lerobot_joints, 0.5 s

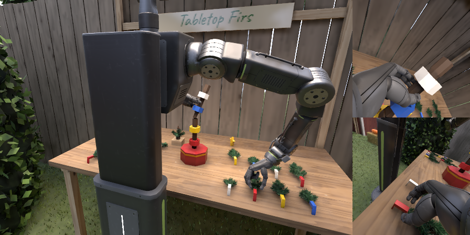R joints 40 77 -102 86 -47 54 72, 189 -394 46, -39 0 -92, 1 100 -1, 29, tips 13 17 105, 20 59 106, 6 60 105, -8 34 56, -17 33 50. L joints 41 33 -71 126 13 -45 133, 418 -96 327, -3 -96 -28, -97 -5 26, 20, tips 13 -22 105, 20 -54 106, 5 -54 106, -9 -36 47, -18 -35 43. Torso joints 781. Base. Camera -557 -318 541, 90 33 -29, 34 -94 0
{"right_j1.pos": 40.1, "right_j2.pos": 77.0, "right_j3.pos": -101.9, "right_j4.pos": 85.8, "right_j5.pos": -47.5, "right_j6.pos": 53.6, "right_j7.pos": 72.1, "right_grip.pos": 37, "right_thumb_x.pos": 12.5, "right_thumb_y.pos": 17.2, "right_thumb_z.pos": 104.5, "right_index_x.pos": 20.3, "right_index_y.pos": 58.6, "right_index_z.pos": 105.7, "right_middle_x.pos": 5.7, "right_middle_y.pos": 59.9, "right_middle_z.pos": 105.4, "right_ring_x.pos": -7.9, "right_ring_y.pos": 33.8, "right_ring_z.pos": 55.6, "right_little_x.pos": -17.4, "right_little_y.pos": 33.0, "right_little_z.pos": 49.6, "left_j1.pos": 41.3, "left_j2.pos": 32.8, "left_j3.pos": -71.0, "left_j4.pos": 125.8, "left_j5.pos": 12.6, "left_j6.pos": -45.4, "left_j7.pos": 132.9, "left_grip.pos": 25, "left_thumb_x.pos": 13.1, "left_thumb_y.pos": -21.6, "left_thumb_z.pos": 104.6, "left_index_x.pos": 20.0, "left_index_y.pos": -54.1, "left_index_z.pos": 105.5, "left_middle_x.pos": 5.2, "left_middle_y.pos": -53.8, "left_middle_z.pos": 105.6, "left_ring_x.pos": -8.8, "left_ring_y.pos": -36.2, "left_ring_z.pos": 47.1, "left_little_x.pos": -18.2, "left_little_y.pos": -34.7, "left_little_z.pos": 43.1, "t1.pos": 780.6, "forward.pos": 0.0, "left.pos": 0.0, "turn_left.pos": 0.0}

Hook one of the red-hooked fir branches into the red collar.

{"right_j1.pos": 38.1, "right_j2.pos": 74.8, "right_j3.pos": -102.2, "right_j4.pos": 83.4, "right_j5.pos": -46.7, "right_j6.pos": 52.0, "right_j7.pos": 69.8, "right_grip.pos": 14, "right_thumb_x.pos": 12.6, "right_thumb_y.pos": 25.5, "right_thumb_z.pos": 104.6, "right_index_x.pos": 20.4, "right_index_y.pos": 45.6, "right_index_z.pos": 105.8, "right_middle_x.pos": 5.7, "right_middle_y.pos": 50.5, "right_middle_z.pos": 105.4, "right_ring_x.pos": -7.9, "right_ring_y.pos": 33.9, "right_ring_z.pos": 55.8, "right_little_x.pos": -17.2, "right_little_y.pos": 33.0, "right_little_z.pos": 49.6, "left_j1.pos": 26.7, "left_j2.pos": 33.1, "left_j3.pos": -64.1, "left_j4.pos": 123.6, "left_j5.pos": -6.4, "left_j6.pos": -28.0, "left_j7.pos": 135.1, "left_grip.pos": 6, "left_thumb_x.pos": 13.5, "left_thumb_y.pos": -31.5, "left_thumb_z.pos": 101.6, "left_index_x.pos": 19.8, "left_index_y.pos": -49.7, "left_index_z.pos": 104.2, "left_middle_x.pos": 5.2, "left_middle_y.pos": -49.6, "left_middle_z.pos": 103.5, "left_ring_x.pos": -8.9, "left_ring_y.pos": -36.5, "left_ring_z.pos": 46.9, "left_little_x.pos": -17.8, "left_little_y.pos": -34.7, "left_little_z.pos": 43.1, "t1.pos": 780.7, "forward.pos": 0.0, "left.pos": 0.0, "turn_left.pos": 0.0}
